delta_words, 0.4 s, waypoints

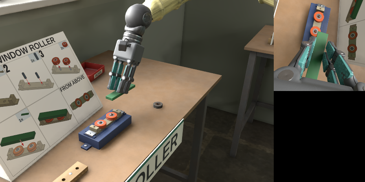R -56 404 831, -27 88 -38, -81 0 59, 27. Camera 523, 0 45 89, 100 -1 0

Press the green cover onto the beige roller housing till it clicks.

R left 22 down 9 near 92 ccw 3 close 27
